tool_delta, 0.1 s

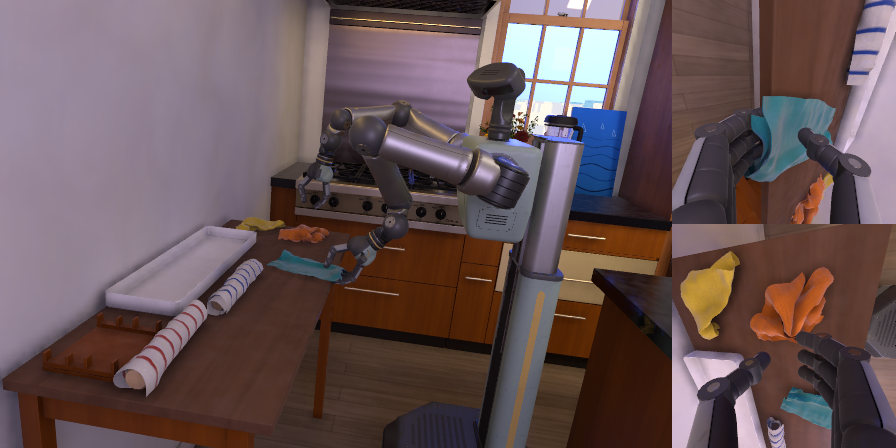R -57 394 1714, -23 97 3, 96 23 -14, 31, tips 0 -25 145, 23 23 146, 0 23 147, -23 23 146. L 37 523 1370, -71 69 11, -69 -72 10, 33, tips 0 25 145, 23 -25 147, 0 -25 147, -23 -25 147. Base. Camera 545, 2 27 96, 100 -8 0

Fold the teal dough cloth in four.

R500500500500500500499t500500500i500500500m500500500r500501500 L500498499500500500494t500497499i500501500m500502499r500502500 B500500500
